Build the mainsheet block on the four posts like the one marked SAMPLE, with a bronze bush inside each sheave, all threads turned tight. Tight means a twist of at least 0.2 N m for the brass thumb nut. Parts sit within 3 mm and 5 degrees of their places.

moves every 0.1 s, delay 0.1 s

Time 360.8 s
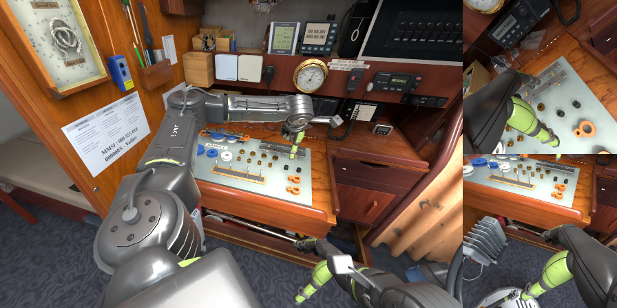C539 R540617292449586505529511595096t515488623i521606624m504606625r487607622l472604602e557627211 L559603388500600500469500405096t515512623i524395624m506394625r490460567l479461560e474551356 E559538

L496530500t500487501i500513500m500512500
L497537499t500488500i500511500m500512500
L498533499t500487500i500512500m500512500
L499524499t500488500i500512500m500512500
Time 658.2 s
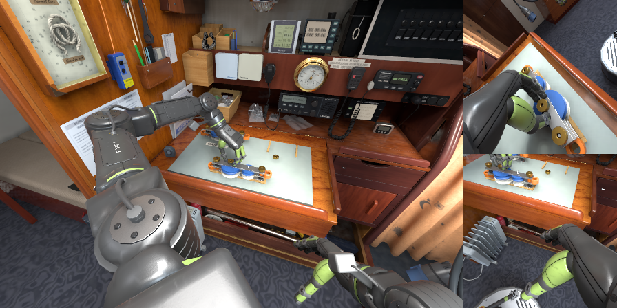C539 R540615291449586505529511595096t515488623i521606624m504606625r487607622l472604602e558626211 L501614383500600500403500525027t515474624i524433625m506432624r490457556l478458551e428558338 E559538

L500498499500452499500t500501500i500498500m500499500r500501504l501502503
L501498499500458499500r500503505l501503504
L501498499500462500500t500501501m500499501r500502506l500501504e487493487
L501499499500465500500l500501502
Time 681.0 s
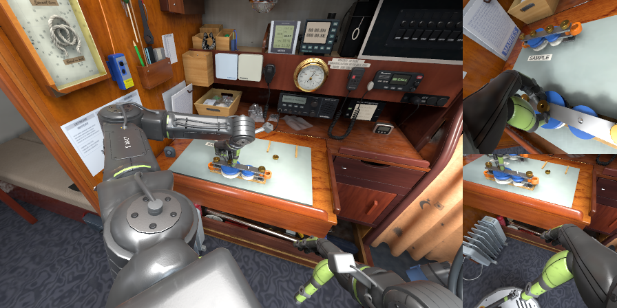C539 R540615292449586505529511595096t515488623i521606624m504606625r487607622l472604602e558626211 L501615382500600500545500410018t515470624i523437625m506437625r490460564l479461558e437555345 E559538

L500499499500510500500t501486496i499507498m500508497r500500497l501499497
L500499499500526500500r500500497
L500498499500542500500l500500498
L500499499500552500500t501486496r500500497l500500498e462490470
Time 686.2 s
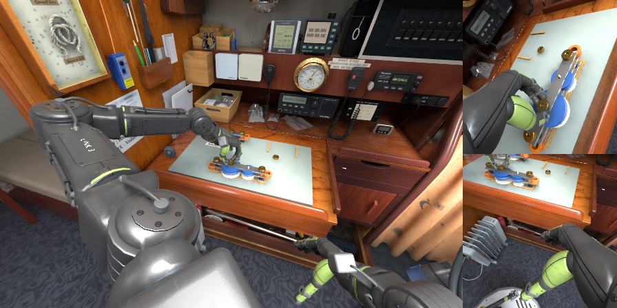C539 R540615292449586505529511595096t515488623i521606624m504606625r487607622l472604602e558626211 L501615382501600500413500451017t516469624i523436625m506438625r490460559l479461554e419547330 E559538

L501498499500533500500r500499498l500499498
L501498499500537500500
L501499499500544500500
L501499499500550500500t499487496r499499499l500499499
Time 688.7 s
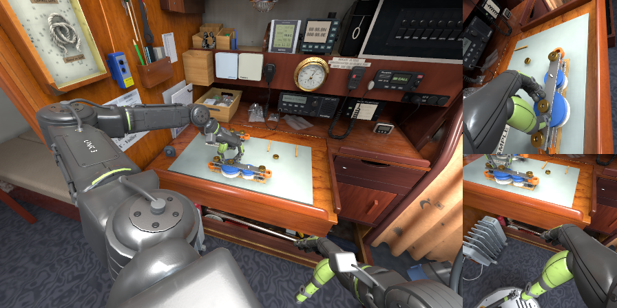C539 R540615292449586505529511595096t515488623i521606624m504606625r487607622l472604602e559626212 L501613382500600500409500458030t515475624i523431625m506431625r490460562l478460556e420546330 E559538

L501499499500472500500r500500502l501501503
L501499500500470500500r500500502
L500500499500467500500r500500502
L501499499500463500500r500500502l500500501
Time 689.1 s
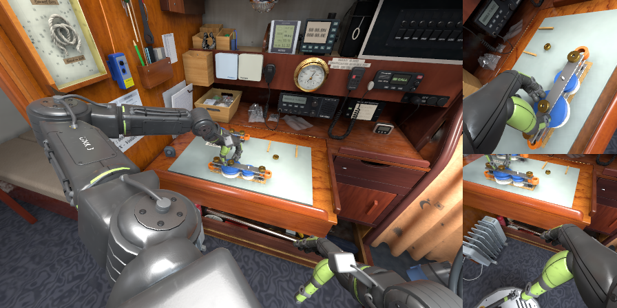C539 R540615292449586505529511595096t515488623i521606624m504606625r487607622l472604602e558626211 L501614382500600499435500424030t515476624i523431625m506431625r490460564l479461559e420545330 E559538

L501499500500457500500
L502499501501450500500
L502499500502446500500
L501500499501449501500
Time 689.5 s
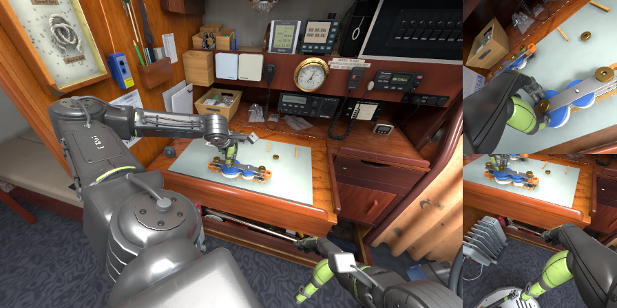C539 R540615292449586505529511595096t515488623i521606624m504606625r487607622l472604602e558626212 L501614382501600500496500400030t515476624i523431625m506431625r490460566l479461560e429550339 E559538

L501501500501458501500t500496500i500503500m500505500
L501502499500475501500
L500502498
Lt500497500i500503500m500504500
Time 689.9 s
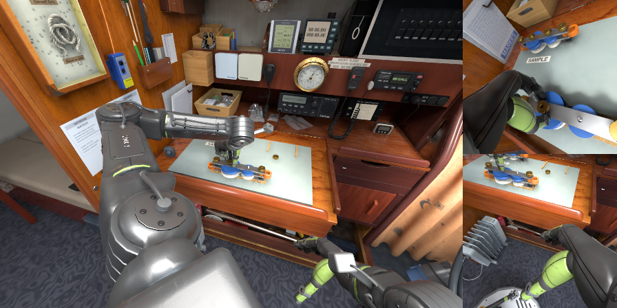C539 R540615292449586505529511595096t515488623i521606624m504606625r487607622l472604602e558626211 L501615382500600501544501410024t515473624i523433625m506435625r490460566l479461560e437555345 E559538

L500499499500501500500t500497500
L500499499i500503500
L500499499500501500500t500499500i500499500
L500499499500501501500t500494499i500501500m500503499r500500499l500500499
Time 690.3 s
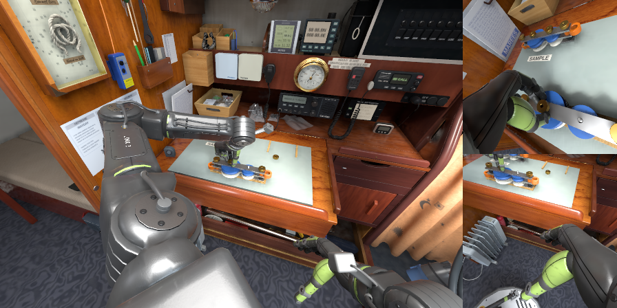C539 R540615292449586505529511595096t515488623i521606624m504606625r487607622l472604602e558626211 L501615382500600501544501410020t515471624i523436625m506437626r490460566l479461560e437555345 E559538

Lt501489497i499503499m500506498r500500497l501500497
hold
Lt500489497i500505499m500507498r500500497
Lr500500497l501500497
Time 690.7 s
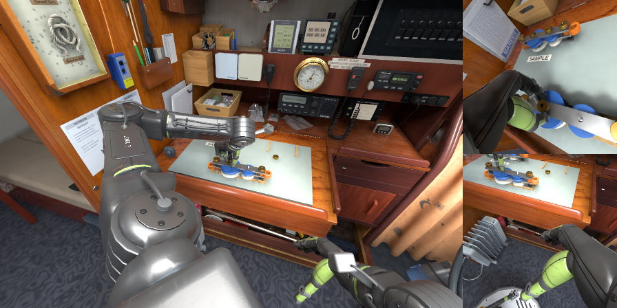C539 R540615292449586505529511595096t515488623i521606624m504606625r487607622l472604602e558626211 L501615382499600501543501410018t516470624i523436625m506438625r490460563l479461557e438555345 E559538

Li500504499
L501499500t500489497r500500497
Lr500500497l500500498
hold
Lt500487496m500506497r500499498l500499498
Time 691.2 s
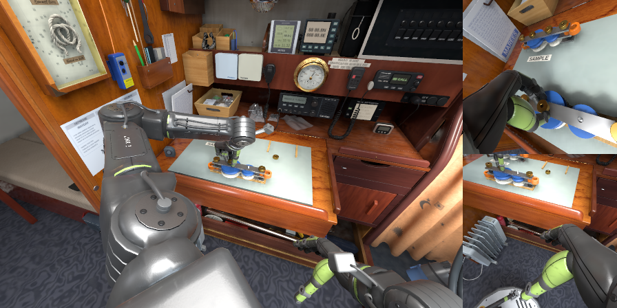C539 R540615292449586505529511595096t515488623i521606624m504606625r487607622l472604602e558626212 L501615382499600501543501410018t515470624i524437625m506438626r491460559l479461554e438555346 E559538

Lt500489497
L500499500t500488496r499499499
L500499500500501500500t501479493i499508498m499511496r499499499l500499499
Lt503467486i498514495m499516492r499498499
L501499499500505500500t503465485i498514495m499517492
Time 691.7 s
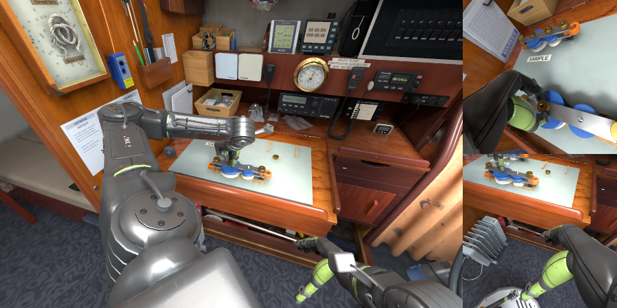C539 R540615292449586505529511595096t515488623i521606624m504606625r487607622l472604602e558626212 L501615382499600501542501409016t516470624i524438625m506439625r490459557l479459552e437555345 E559538

L501499499500510500500i498515495l500499499
L500499499501513500500m499517492r500499499
L500499499501514499500
L500499500500514500500t503465484
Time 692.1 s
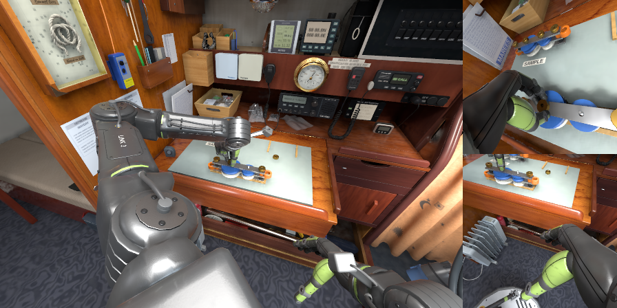C539 R540615292449586505529511595096t515488623i521606624m504606625r487607622l472604602e558626212 L501615382500600502526502404015t516469624i525438625m505439625r490457556l478458551e433552343 E559538

L500499500500514500500e488499492
L500499500500511500500
hold
hold
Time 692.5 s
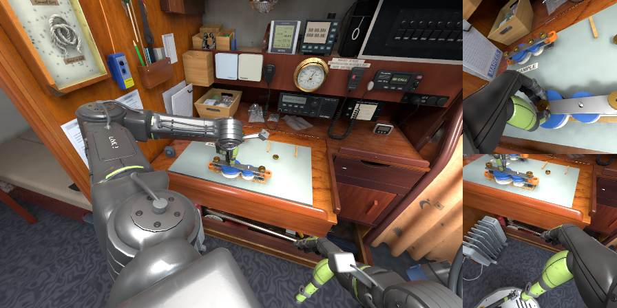C539 R540615292449586506529511595096t515488623i521606624m504606625r487607622l472604602e558626212 L501615382500600501512501401015t518469624i525438625m505440625r490457556l478458551e430552340 E559538

hold
L500499500500504500500t499466484i496515494
L500499500500509500500
L500499500500512500500
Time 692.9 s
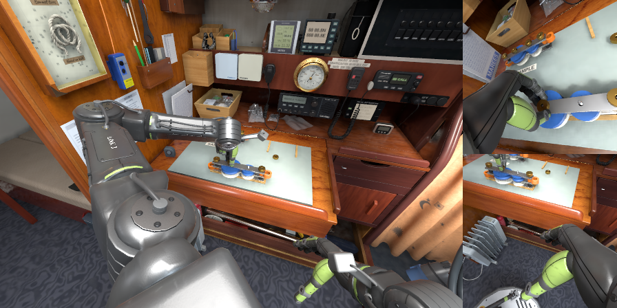C539 R540615292449586505529511595096t515488623i521606624m504606625r487607622l472604602e558626212 L501615382500600501505501400015t518469624i524438625m505440625r490457556l478458551e429551339 E559538

L500499500500513500500
L500499500500511500500
hold
L500499500t497467484
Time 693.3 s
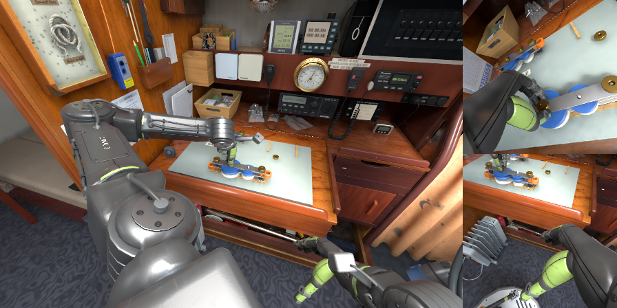C539 R540615292449586505529511595096t515488623i521606624m504606625r487607622l472604602e558626212 L501615382501600501491501400015t519468624i524437625m505440625r490457556l478458551e426550337 E559538

hold
hold
L500499500501504500500t496467485i498516494
L500499500500509500500
L500499500500512500500
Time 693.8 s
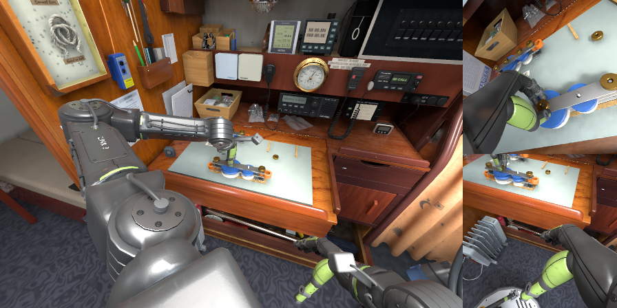C539 R540615292449586505529511595096t515488623i521606624m504606625r487607622l472604602e558626212 L501615382501600502485502401015t518468624i524437625m505440625r490457556l478458551e425549336 E559538

L500499501500514500500t495467485
L501499500500511500500
L501499500500506500500
Li496517493m501514493
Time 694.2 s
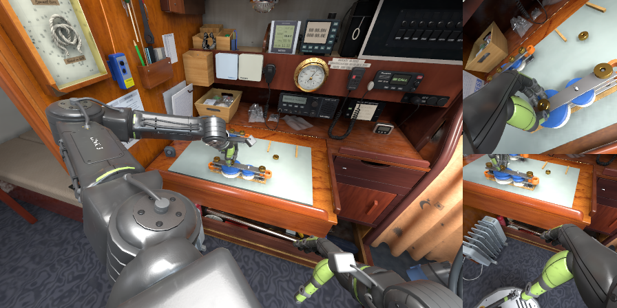C539 R540615292449586505529511595096t515488623i521606624m504606625r487607622l472604602e558626212 L501615383501600501471502404014t515468624i525437625m505441625r490457556l478458551e423548333 E559538

hold
hold
L502499499500503500500m500513494
L502499499500508500500
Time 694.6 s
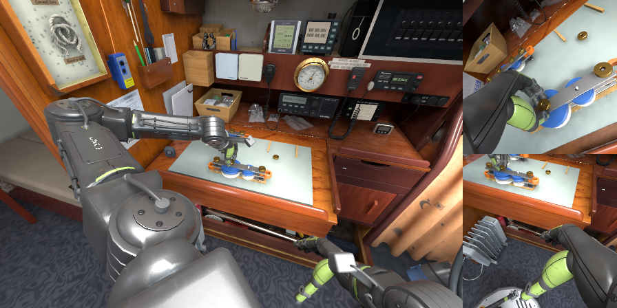C539 R540615292449586505529511595096t515488623i521606624m504606625r487607622l472604602e559626211 L501615383501600502469502405015t515469624i524437625m506441625r490457556l478458551e422548333 E559538

L502499499500513500500
L502499499500515500500
L502499499500512500500
hold
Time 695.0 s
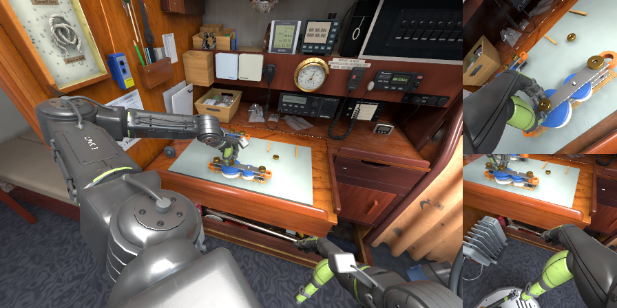C539 R540615291449586505529511595096t515488623i521606624m504606625r487607622l472604602e559626211 L500615383501600502453502412000t505456619i523440624m507446623r490457556l478458551e421546331 E559538

L501499498500498500500t513478490i498515495m498512494
hold
Lm497516492
Lt509484492i499507498m498518492
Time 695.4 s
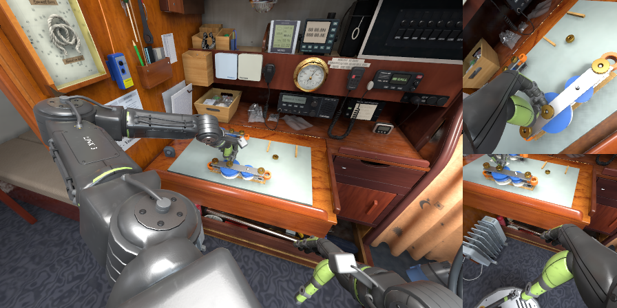C539 R540615291449586505529511595096t515488623i521606624m504606625r487607622l472604602e558626211 L500615383501600502454502411000t510449617i522450621m505443625r490457556l478458551e420546331 E559538

Lt508484492i499508497m500518491
hold
Lt506482490i498509496m496519490
L500500498t502511506i501491503m497505500r500502507l501502506
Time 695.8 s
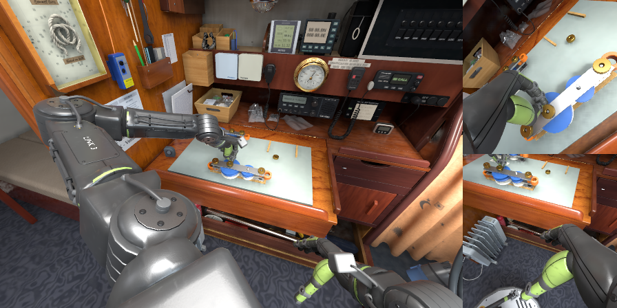C539 R540615292449586505529511595096t515488623i521606624m504606625r487607622l472604602e558626211 L500614383501600502454503411000t513448618i523450622m509444625r490457556l478458551e420546331 E559538

L501500499t502509507m497506500r500503510l501502509
L501499501t502508506
L502499501t503502501i500501500m499508496r500500504l500500503
L503499501t504487493i498512496m498516491r500499498l500500498
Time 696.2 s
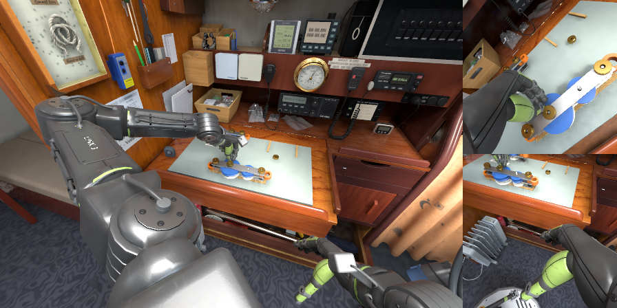C539 R540615292449586505529511595096t515488623i521606624m504606625r487607622l472604602e558626211 L501614384501600502454502411000t513451622i524442625m507444628r490460566l479461559e421546331 E559538

L502499501t506475484i497518493m498522487r500500497
L501499500t506475485i497516493r500500497
Li497514494r500500497l501499498
L500499499i496512495r500500497l501499498
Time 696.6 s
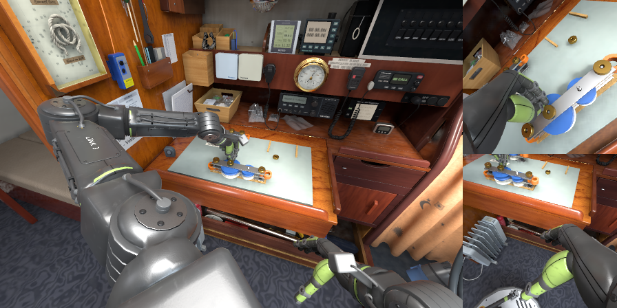C539 R540615291449586505529511595096t515488623i521606624m504606625r487607622l472604602e558626211 L501614385501600502454502411000t515449620i525449623m505448626r490459562l479460556e421546332 E559538

Lt504477486i496511495m499517489l501499498
Lt504478485r500500497l500500498
Lt503478485i498512494l500500498
Li498511495m497517490r500499497l500500498
Lt502479486i497510496m497516491l500499498
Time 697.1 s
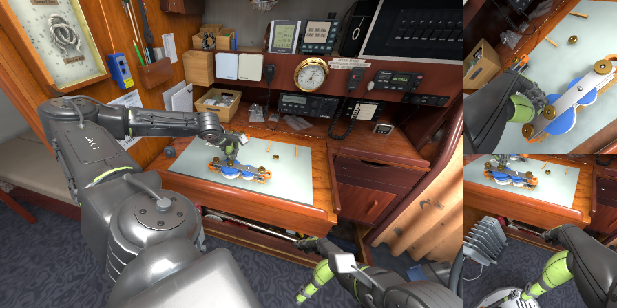C539 R540615291449586505529511595096t515488623i521606624m504606625r487607622l472604602e558626211 L501614385501600502454502411000t516449620i526449623m507449625r490460559l479460553e421546332 E559538

L503498496t501479486r500499497l500499498
L505498493t500482489i495508497m496514492
L506498495500501500500t501478487i495511495m496516491r500499499l500499499
L505497499r499498500
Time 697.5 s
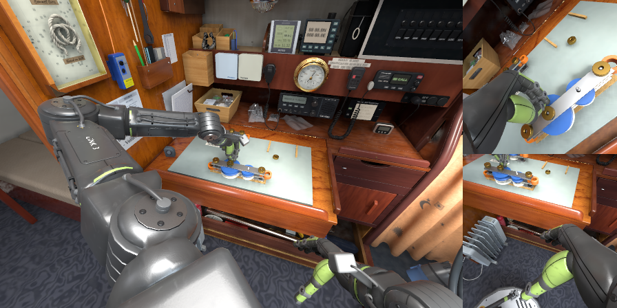C539 R540615292449586505529511595096t515488623i521606624m504606625r487607622l472604602e558626211 L502614384501600502454502411000t518449620i526447624m509449625r490459556l478459551e422546332 E559538

L503495502i495512494r499498500
L502494503t502478487m497515490
L501491502i494512494m498516490
L501490500t502481489i495511495m498514491
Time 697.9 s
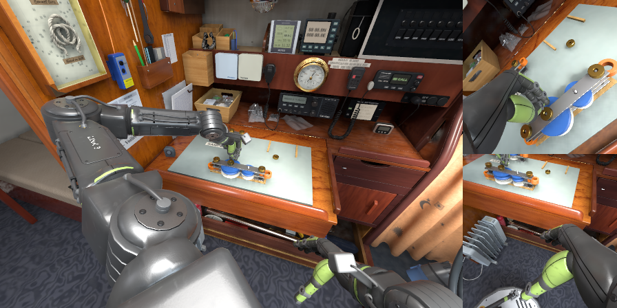C539 R540615292449586505529511595096t515488623i521606624m504606625r487607622l472604602e558626211 L503612385501600502454502411000t517447619i525448624m507451625r490457556l478458551e422547333 E559538

L500489500t503480488i496513494m498514491
L501489500t503479487i497514493m499515490
L501492500
L501496499t503480488m499515491
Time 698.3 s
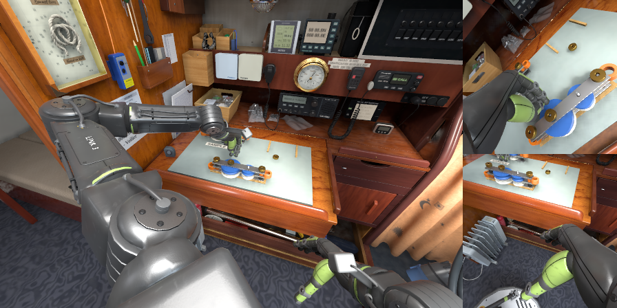C539 R540615292449586505529511595096t515488623i521606624m504606625r487607622l472604602e558626211 L503608385501600502454502411000t516446619i525448624m505452624r490457556l478458551e422546332 E559538

L500498499t501488493i497507497m499510495r500499498l500499498
Lt500496497i498503499m500505497
Lt498503500i499500501m499501500
L500498497500497500500t496506501i499499501m498498501l500501500
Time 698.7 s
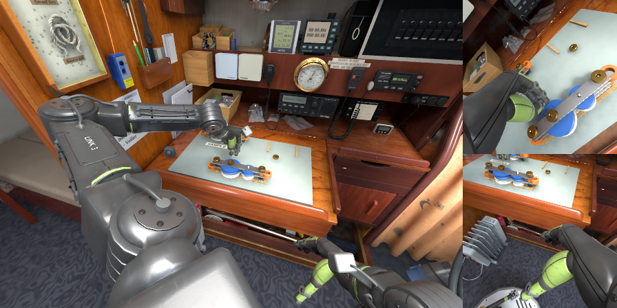C539 R540615292449586505529511595096t515488623i521606624m504606625r487607622l472604602e558626211 L503607385501600502454502411000t518447619i526446625m506454623r490456554l478457549e422546332 E559538

L498498494499492500500t496519503i500491502m499486503r500502504l502503503
L496500492499489500500t496531504i502482502m500478504r500503508l502504507
L496503494499489500500t496534504i501481501m500473504l501503509
L498504496499492500500t499521502i500487500m500482501l500501507
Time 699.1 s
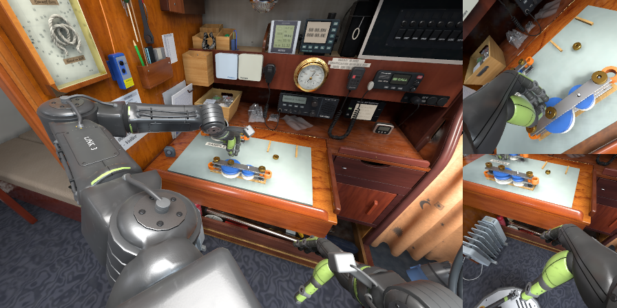C539 R540615292449586505529511595096t515488623i521606624m504606625r487607622l472604602e558626211 L502608383501600501464501407017t514468622i527434627m505438627r490459560l479461554e422546332 E559538

L500502498i498494499r500500502
Lm501497499r500500502
Lt501500500r500500502l500500501
Lr500500502
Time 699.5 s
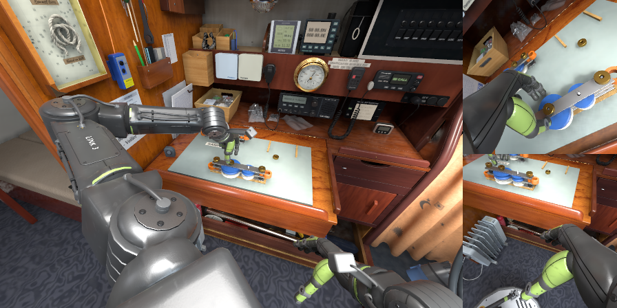C539 R540615292449586505529511595096t515488623i521606624m504606625r487607622l472604602e558626211 L501609382501600500469500405042t513482623i525425626m505426626r490459563l479461559e422546332 E559538

Lt501499501i499501500r500500502e499507500
L501499499t501499501i499501499m500500499e498512500
Lr500501501e499513500
Le499514500
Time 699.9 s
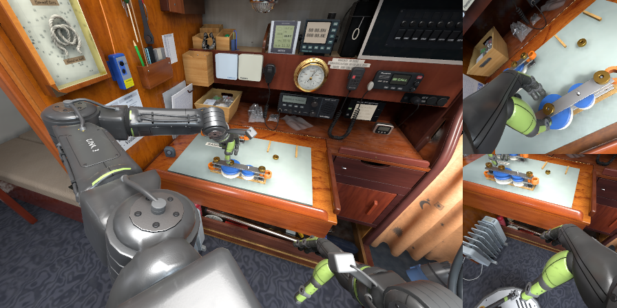C539 R540615292449586506529511595096t515488623i521606624m504606625r487607622l472604602e558626211 L502609382501600500469500405040t514481624i524426626m506426626r490459566l478461560e422550333 E559538

Le499516500
Le498515500
Re500499501 Le499515499
Le500515499
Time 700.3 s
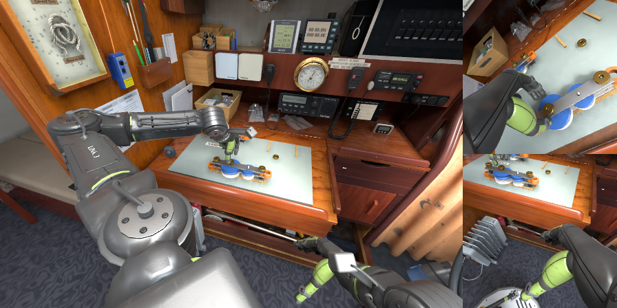C539 R540615292449586505529511595096t515488623i521606624m504606625r487607622l472604602e558626212 L502608382501600500469500405040t515481624i524426625m506426625r490460566l478461560e421557332 E559538

Le500514499
Le501517499
L500499499e502517499
Le502516499
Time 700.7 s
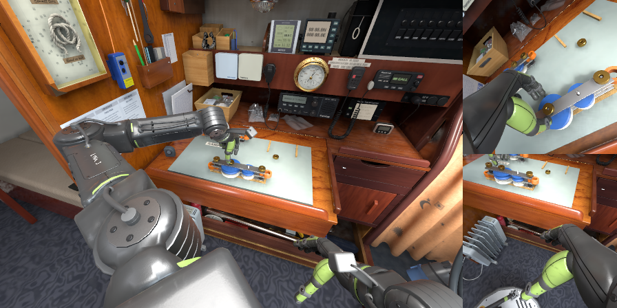C539 R540615292449586506529511595096t515488623i521606624m504606625r487607622l472604602e558626211 L502609383501600500469501405040t515481624i524425625m506426625r490460566l478461560e421564332 E559538

Le502516499
L501499499e502515499
Le502512499
hold
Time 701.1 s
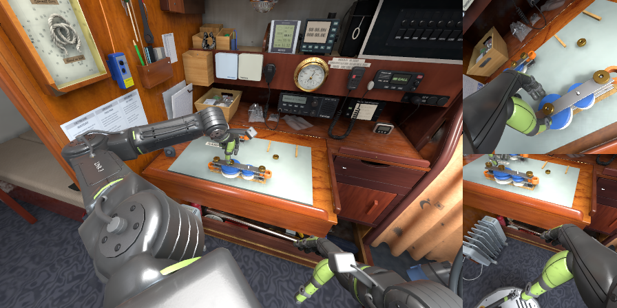C539 R540615292449586505529511595096t515488623i521606624m504606625r487607622l472604602e558626211 L502609382501600500469501405040t515481624i524425625m506426625r490460566l478461560e422570331 E559538

hold
hold
L500500499t500499500
L500501499500499501500t501494500i500503500m500503500r500500499l501500499
L500504499t500498500r500499500l501500500
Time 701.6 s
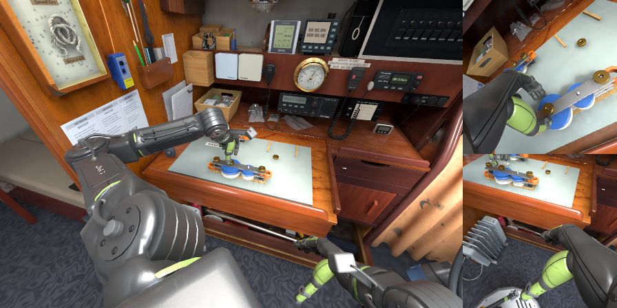C539 R540615292449586505529511595096t515488623i521606624m504606625r487607622l472604602e558626211 L501609382501600500469501405040t515480624i524426625m506426625r490460566l478461560e422570331 E559538

L500507499t500495500
L500509499t500499500i500503500m500502500r500500501
L500508499t500495499m500502499r500500499
L500505499t500501500i500499500m501500500r500501500
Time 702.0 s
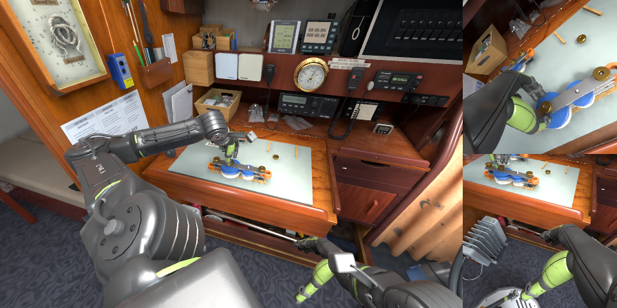C539 R540615292449586505529511595096t515488623i521606624m504606625r487607622l472604602e558626211 L501613382500600500470500405032t515476624i524429625m506429625r490460566l479461559e422570331 E559538

L501503499t500494499i499502499m500503499r500500499l500500499
Lt500502500i500501500m500500501r500500501l500499500
L501499500i500501500l500500501
Ll500500501
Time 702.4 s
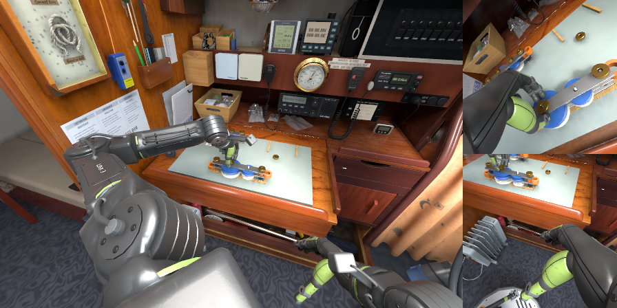C539 R540615292449586505529511595096t515488623i521606624m504606625r487607622l472604602e558626211 L501614382500600500470500405028t515474624i524431625m506431625r490460566l479461559e422570331 E559538

Lt500497501i500504501m500505500
Lt500497501
Lt500496500i500505500m500506500
Lt500495500i500505500m500504500
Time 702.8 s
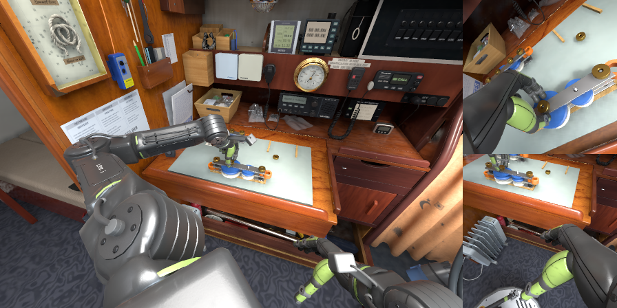C539 R540615292449586505529511595096t515488623i521606624m504606625r487607622l472604602e558626211 L501614382500600500470500405024t515473625i524434626m506434625r490460566l479461560e422570331 E559538

Lt500495499i500504499m500502499r500500499l500500499
Lt501489497i499506498m500504498r500500497l500500498
Lt501484495i499508497m500507497l501500497
Lr500500497
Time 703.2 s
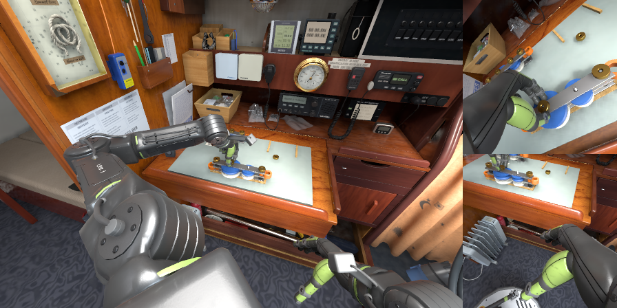C539 R540615292449586505529511595096t515488623i521606624m504606625r487607622l472604602e558626211 L501614382500600500470500405018t515470624i524437625m506437625r490460565l478461559e422570331 E559538

Lt502484495i499508498m500507497r500500497l501499497
Lr500500497
Lr500500497l500500498
Lr500500497l500500498
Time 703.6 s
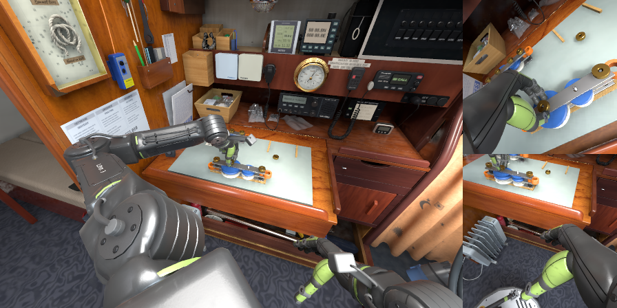C539 R540615292449586505529511595096t515488623i521606624m504606625r487607622l472604602e558626211 L501614382500600500470500405017t515470624i524438625m506437625r490460561l479460555e422570331 E559538

hold
Lt501492498i499504499m500503499r500500499
L500498499500499500500t500499500i500500501m500501500r500500502l500500501
L500497499500494500500t500502500i500498500m500498500r500500502
L501497499500485500500t500504500i500496500m500496500
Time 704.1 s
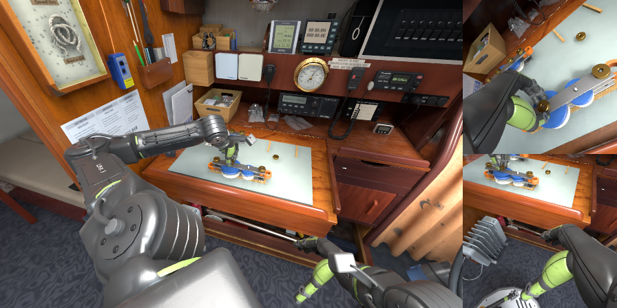C539 R540615292449586505529511595096t515488623i521606624m504606625r487607622l472604602e558626211 L501614382500600500471500404019t515471624i524437626m507437625r490460560l479460554e422569332 E559538

L501497499500476500500t500505500i500493499m500494500r500500502l500500502
L501498499500468500500t500505500
L501500499501465501500t500502500i500497500r500500502l500500503
L501501499501467501500t500501500r500500502
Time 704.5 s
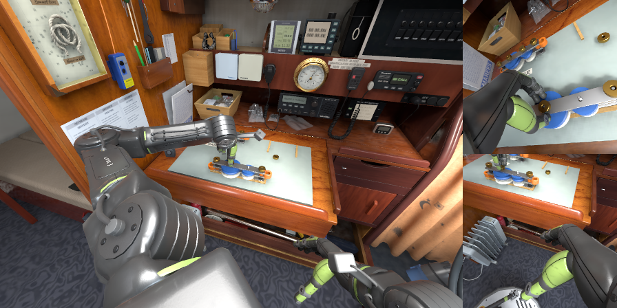C539 R540615292449586505529511595096t515488623i521606624m504606625r487607622l472604602e558626211 L501613382501600500510500400031t515476624i524430625m507431625r490460562l478460556e430564340 E559538

L500502499501476501500t500494500i499505500m500505500r500500504l501501503
L500501499t500495500
L500500499t500495500i500506500m500505500
L500500499500501500500t501500500i500501500m500501500
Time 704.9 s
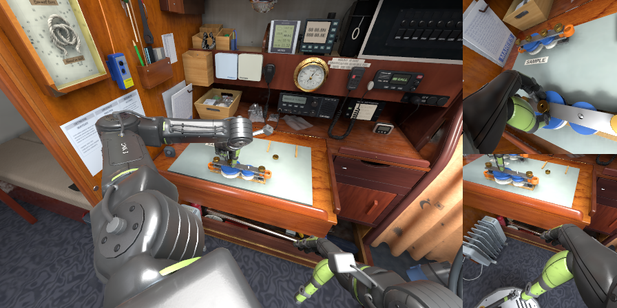C539 R540615292449586505529511595096t515488623i521606624m504606625r487607622l472604602e558626211 L501614382499600501537502407023t515472624i523434625m507435625r490460566l479461559e435560344 E559538

Lt500495499i500502499m500502499r500500499
L500499499500502500500t501489497i499504498m499505498r500500497l500500498
Lt501483495i499507498m499507497
Lt501485495r500500497l501500497
